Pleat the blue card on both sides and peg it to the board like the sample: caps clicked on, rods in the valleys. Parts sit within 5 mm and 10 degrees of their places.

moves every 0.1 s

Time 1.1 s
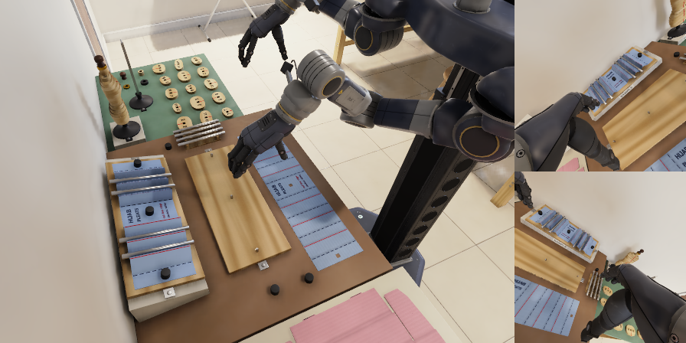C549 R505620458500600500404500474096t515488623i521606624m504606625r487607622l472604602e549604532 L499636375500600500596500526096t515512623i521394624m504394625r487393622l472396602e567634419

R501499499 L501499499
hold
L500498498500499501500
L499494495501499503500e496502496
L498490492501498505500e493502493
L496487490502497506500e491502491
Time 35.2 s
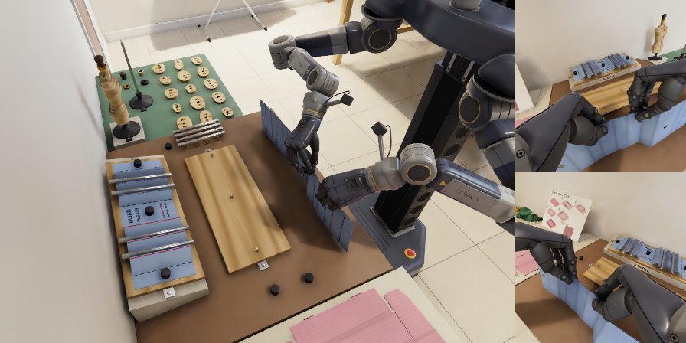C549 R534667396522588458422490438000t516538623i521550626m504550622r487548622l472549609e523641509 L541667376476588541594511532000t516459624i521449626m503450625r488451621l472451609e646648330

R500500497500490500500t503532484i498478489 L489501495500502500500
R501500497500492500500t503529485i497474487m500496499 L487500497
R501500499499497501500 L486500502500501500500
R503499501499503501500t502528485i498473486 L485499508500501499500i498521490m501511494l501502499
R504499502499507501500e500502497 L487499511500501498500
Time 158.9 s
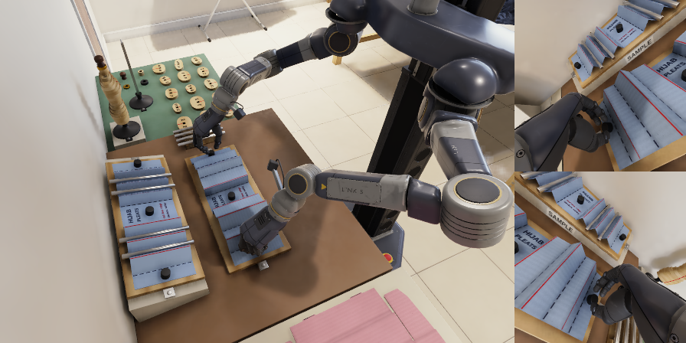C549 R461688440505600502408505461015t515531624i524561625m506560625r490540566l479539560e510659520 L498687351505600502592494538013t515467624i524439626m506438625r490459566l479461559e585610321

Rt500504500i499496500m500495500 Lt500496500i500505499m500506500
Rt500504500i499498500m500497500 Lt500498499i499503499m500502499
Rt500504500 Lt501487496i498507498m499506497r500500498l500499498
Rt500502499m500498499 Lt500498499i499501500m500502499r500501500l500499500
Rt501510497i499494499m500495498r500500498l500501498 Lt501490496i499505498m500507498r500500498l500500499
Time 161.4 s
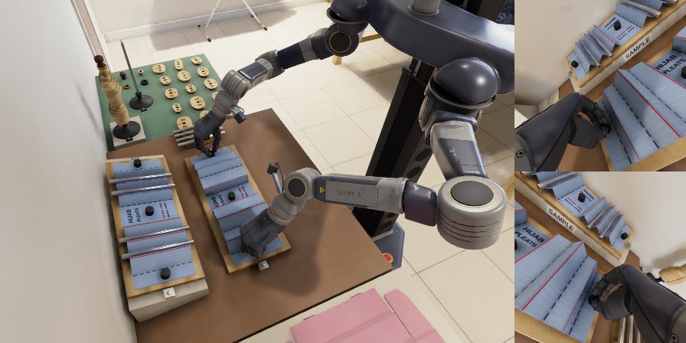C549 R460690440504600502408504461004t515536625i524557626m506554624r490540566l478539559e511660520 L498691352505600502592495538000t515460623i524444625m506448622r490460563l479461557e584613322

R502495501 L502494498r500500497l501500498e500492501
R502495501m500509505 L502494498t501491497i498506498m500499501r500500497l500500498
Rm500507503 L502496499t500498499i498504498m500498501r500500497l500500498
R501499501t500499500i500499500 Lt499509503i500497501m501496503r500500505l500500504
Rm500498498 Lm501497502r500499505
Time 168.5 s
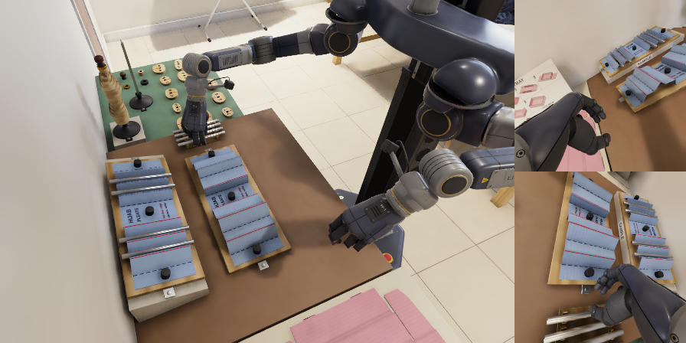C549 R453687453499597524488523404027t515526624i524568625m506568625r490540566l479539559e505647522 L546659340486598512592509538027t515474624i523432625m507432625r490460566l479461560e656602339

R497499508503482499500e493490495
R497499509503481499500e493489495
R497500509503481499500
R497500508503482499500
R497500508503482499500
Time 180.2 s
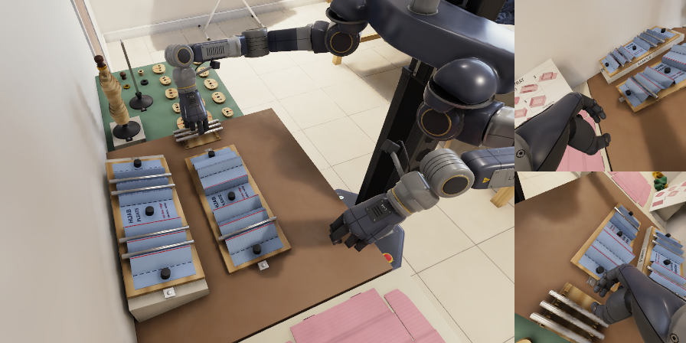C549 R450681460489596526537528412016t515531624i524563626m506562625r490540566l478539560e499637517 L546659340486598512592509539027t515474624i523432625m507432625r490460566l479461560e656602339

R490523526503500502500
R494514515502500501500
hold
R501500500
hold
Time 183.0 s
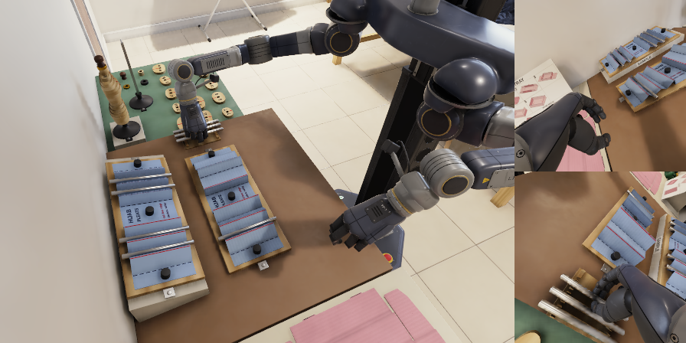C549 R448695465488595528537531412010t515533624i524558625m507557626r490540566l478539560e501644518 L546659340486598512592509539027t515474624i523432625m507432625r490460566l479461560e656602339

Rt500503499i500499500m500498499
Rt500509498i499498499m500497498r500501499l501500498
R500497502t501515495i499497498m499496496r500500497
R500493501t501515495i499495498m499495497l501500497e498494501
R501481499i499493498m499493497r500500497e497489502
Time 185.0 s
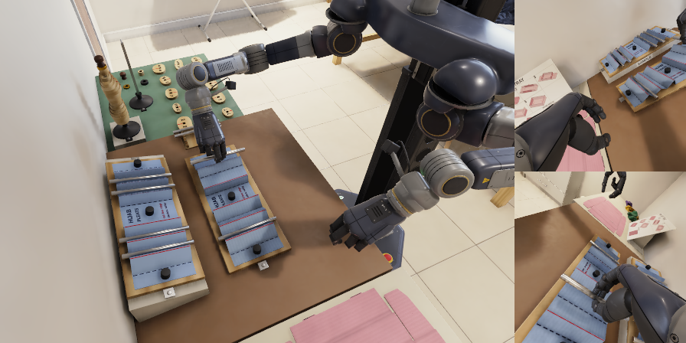C549 R469676420500600500539500408007t515535624i524557625m507557626r490542556l478542551e497645504 L546659340486598512592509539027t515474624i523432625m507432625r490460566l479461560e657603339

hold
hold
R499500504
R498502507
R499506506
R500510503
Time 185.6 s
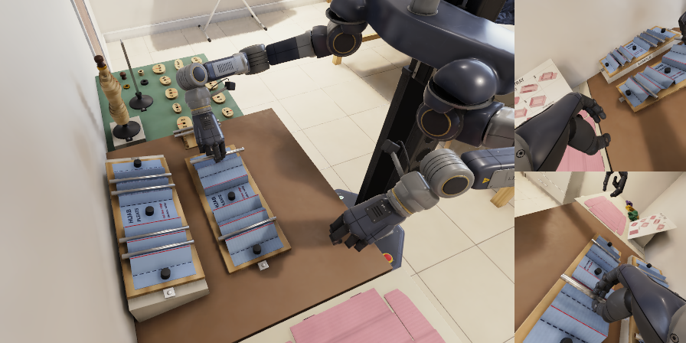C549 R468679422500600500539500408007t515535624i524557625m507557626r490542556l478542551e498646505 L546659340486598512592509539027t515474624i523432625m507432625r490460566l479461560e657603339

R501514501
R501516499
R501517499
R501517499
R501510500
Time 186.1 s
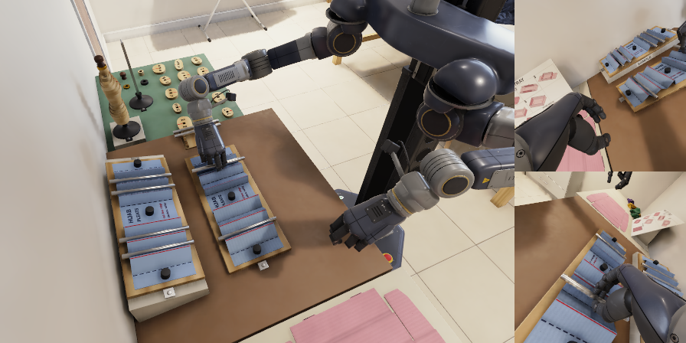C549 R468688421500600500539500408007t516535624i524557625m507557625r490542556l478542551e500650504 L546659340486598512592509539027t515474624i523432625m507432625r490460566l479461560e657603339

hold
R501499501
hold
Rt501509498i499495498m499494498r500501500
Rt500503499i500498499m500498499
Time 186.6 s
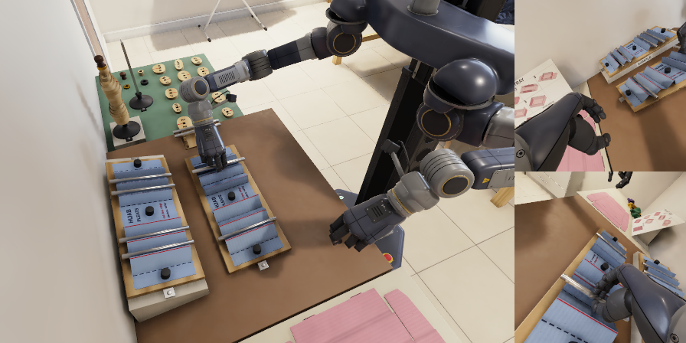C549 R468688421500600500539500408008t516534624i524557625m507556626r490543556l478542551e500651504 L546659340486598512592509539027t515474624i523432625m507432625r490460566l479461560e657603339

Rt500499500i500501500m500501500r500499500
Rt500499500i500503500m500503500r500499500
Rt500498499i500504500m500504500
Rt500499500i500504500m500505500r500500501l500500501
Rr500499502l500498503
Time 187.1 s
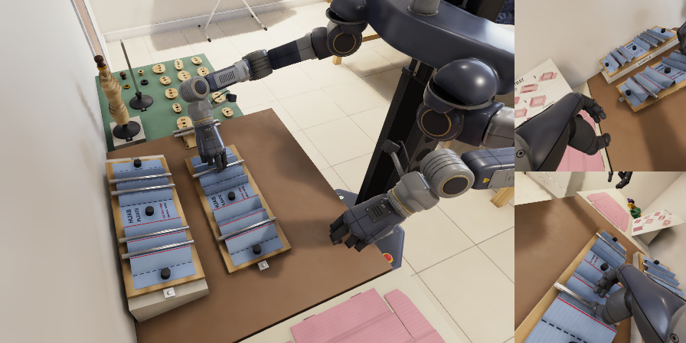C549 R468688421500600500539500408015t515532624i524561625m507561625r490542557l478542551e500651504 L546659340486598512592509539027t515474624i523432625m507432625r490460566l479461560e657603339

Rr500499506l501497504
Rr500499505l501499503
Rl501498503
Rr500500502l501498503
Rr500500502
R501498501r500500502l500500502
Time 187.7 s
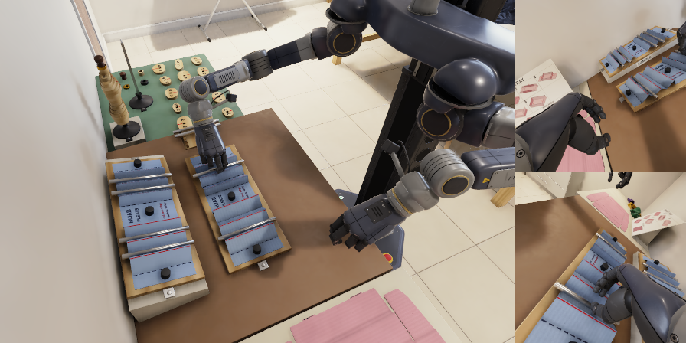C549 R468688421500600500539500408016t515532624i524562625m507562626r490540563l479538557e500651504 L546659340486598512592509539027t515474624i523432625m507432625r490460566l479461560e656603339

R501488501r500500502e496492501
R500478502r500500502
R496478511502500500500r500500502l500501501
R491484521503500501500
R486495531505501502500l500501501
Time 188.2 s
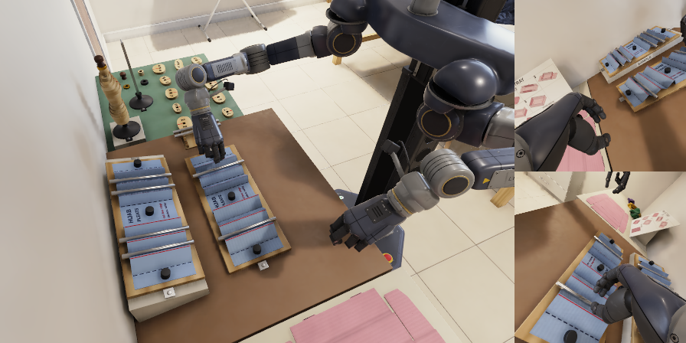C549 R466679426499600503539503408016t515532624i524562625m507562626r490540566l479539559e498646506 L547659340486598512592509539027t515474624i523432625m507432625r490460566l479461560e657603339

R482504539507500503500e501492515
R481508543507500503500e501491516
R481507542507500503500
R482507542508500503500
R481507542508500503500
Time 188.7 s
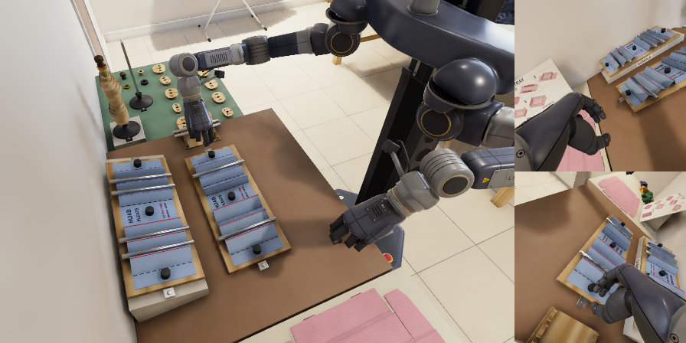C549 R456683449493598516538517409016t515532624i524562625m507562626r490540566l478539559e499642515 L546659340486598512592509539027t515474624i523432625m507432625r490460566l479461560e657603339

R481507542507500503500
R482507541507500503500e502492511
R485506535506500503500e501491509
R488504527505500503500
R494502514
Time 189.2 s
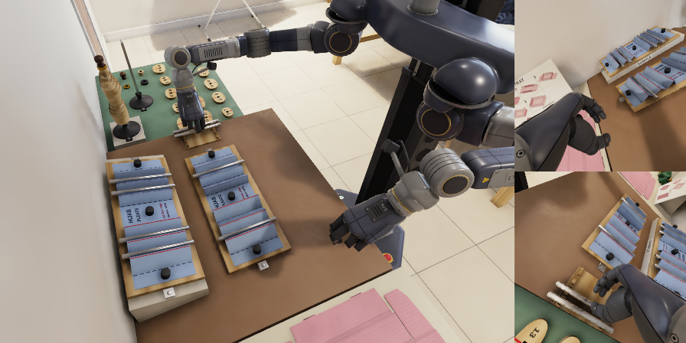C549 R446686469488595528537530412016t515532624i524562625m507562626r490540566l478539559e501639520 L546658340486598512592509539027t515474624i523432625m507432625r490460566l479461560e657602339

R499501504
hold
R501499500
hold
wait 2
R501508500
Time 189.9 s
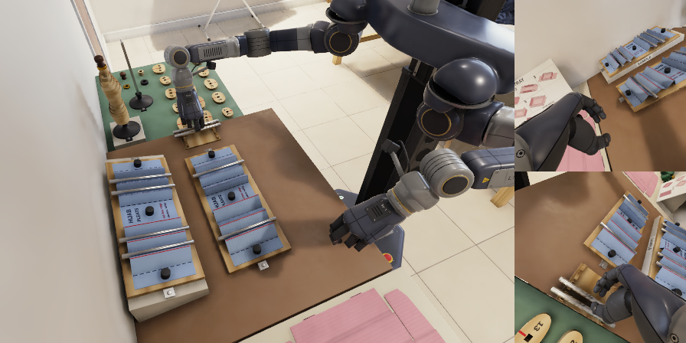C549 R446687470488595528536531412016t515532624i524562625m507562626r490540566l478539559e501639520 L546659340486598512592509538027t515474624i523432625m507432625r490460566l479461560e656602339

R501516500
R501516501
R501512501
R501509500
R501506500
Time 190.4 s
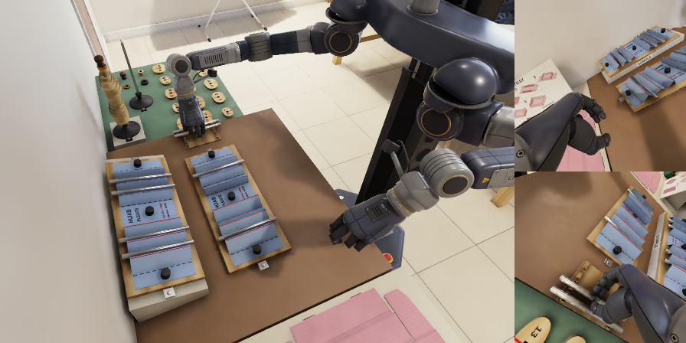C549 R446694470488595528536531412016t515532624i524562625m507562626r490540566l478539559e502643520 L546659340486598512592509539027t515474624i523432625m507432625r490460566l479461560e656602339

R501503500
hold
R501501501
Rt499500500
Ri500501501
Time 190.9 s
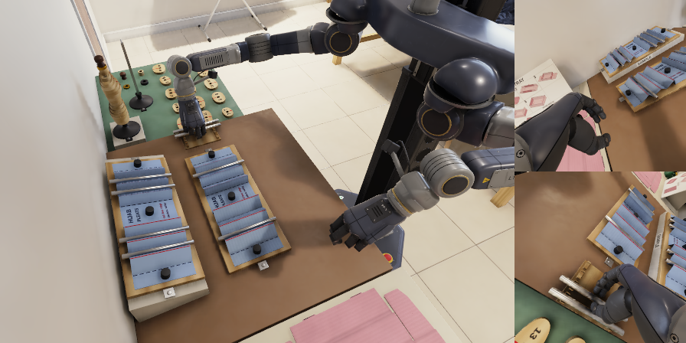C549 R446695470488595528536531412016t515531624i523561625m507562625r490540566l478539559e502643520 L547659340486598512592509539027t515474624i523432625m507432625r490460566l479461560e656602339

Ri500502501
Rt500501500
Rt500501500i501498500m500496500
R500501502t501500500i501496500m500494500
Ri500495500
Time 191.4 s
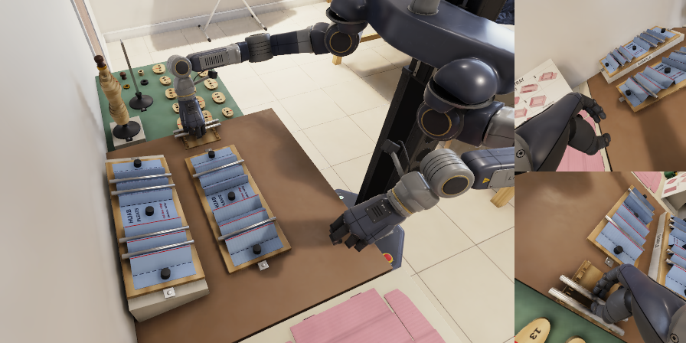C549 R446695470488595528537531412013t515531624i524559625m507559626r490540566l478539559e502643520 L546659340486598512592509539027t515474624i523432625m507432625r490460566l479461560e656602339

R500501502i500496500m500494500
R500500502t500499500i500495500m500494500
Rt500501500i499500500m499499499
Rt500507498i499499499m499498498r500500499
R500498502t501513496i499497498m499496497r500500497l501500497
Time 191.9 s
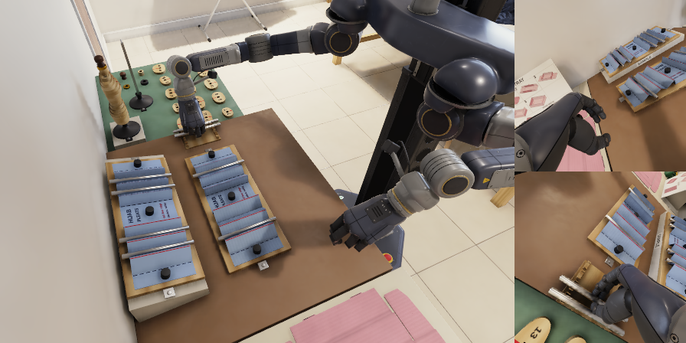C549 R446695471488595528536531412009t515531624i523556625m506556626r490540566l478539559e502643520 L546659340486598512592509539027t515474624i523432625m507432625r490460566l479461560e656602339

R501494501t501515496i499494498m500493497
R502481497t501513496r500500497
R504470492i499493497r500500497l500500498e494484500
R511475477498499499500m499492496l500500498
R519488461496500498500r500500497l500501498
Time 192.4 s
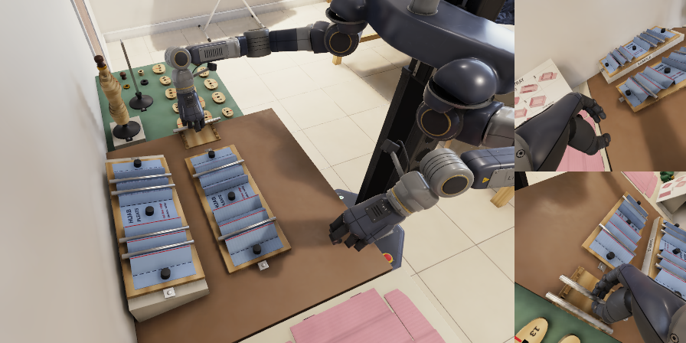C549 R447686466488596527537530412007t515533624i524555625m507556626r490540561l479540555e500639520 L546659340486598512592509538027t515474624i523432625m507432625r490460566l479461560e656602339

R523496452495500498500r500500497l501501498
R523498451495500498500
R523498451495500498500i498494498r500501497l500501498e495505481
R523498451495500498500e495503480
R523498452495500498500e495505477
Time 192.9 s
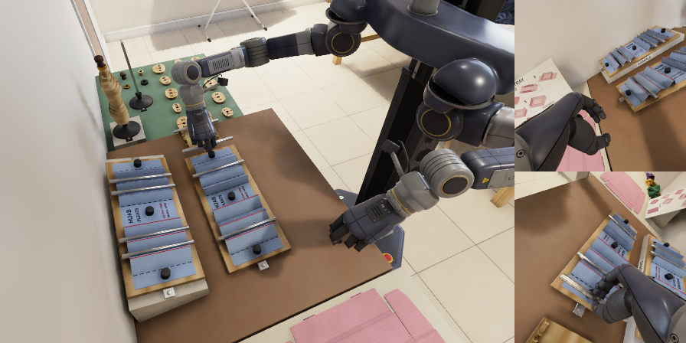C549 R460685438492598519538520410007t515533624i523556625m507555625r491541557l479541552e498643509 L546659340486598512592509539027t515474624i523432625m507432625r490460566l479461560e656602339

R523499452495500498500r499501499l500501499e496505476
R523499452495500498500e497505474
R523498451494500498500e498504473
R523498451494500498500r500502499e498503472
R523499452495500498500e499502470
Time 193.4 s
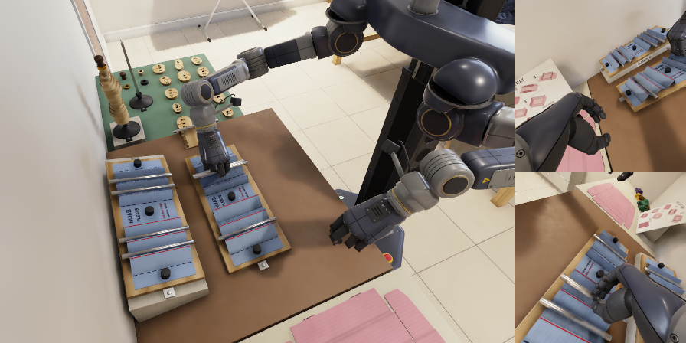C549 R472685410497600509539510408007t515533624i523556625m507555625r490542556l478542551e496645495 L546659340486598512592509539027t515474624i523432625m507432625r490460566l479461560e657602339

R523499453495500498500e500502469
R522498453495500498500e502501469
R519498459495500499500e502500472
R516498467496500499500e503499477
R510499482
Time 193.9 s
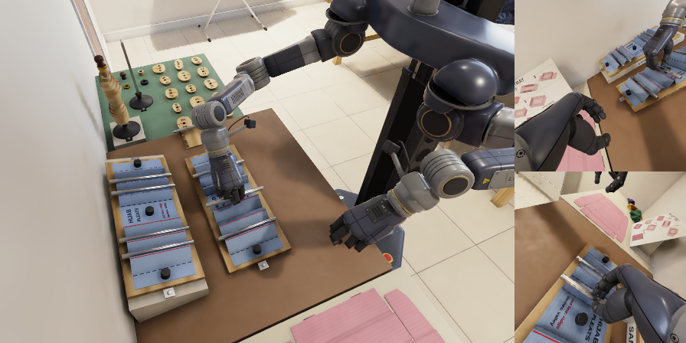C549 R483684385500600501539501408007t515533624i523556625m507555625r490543556l478542551e497645479 L547659340486598512592509539027t515474624i523432625m507432625r490460566l479461560e657602339

R503499495
hold
R501499502499500500500
hold
hold
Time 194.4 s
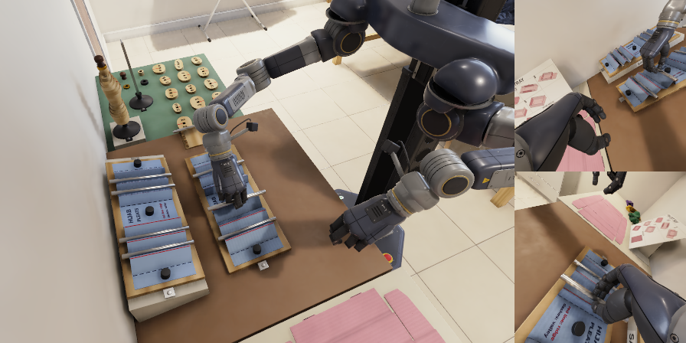C549 R484684384500600500539500408007t515533624i523556625m507555625r490543556l478542551e497645478 L546659340486598512592509538027t515474624i523432625m507432625r490460566l479461560e656602339

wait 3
R500499502
hold
R500499502
hold
hold
R502504499
R502509497
